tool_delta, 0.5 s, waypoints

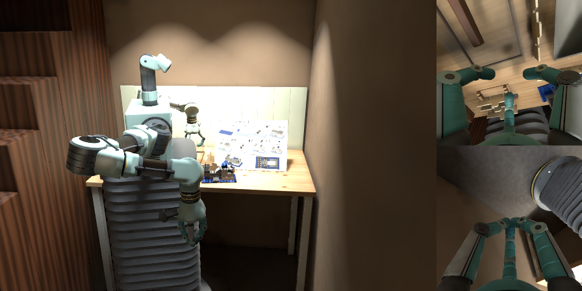R -86 640 881, 1 100 0, -1 0 100, 0, tips 0 -6 146, 7 6 146, -6 6 147. L -159 693 1881, 0 100 -1, 99 0 12, 51, tips 0 33 134, 29 -17 134, -29 -17 134. Base. Camera 810, 0 34 94, 100 1 0

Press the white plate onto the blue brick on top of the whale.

R501500500t500503498i495498498m504497498 L665379494500501550499i499500500m501500500 B500500500
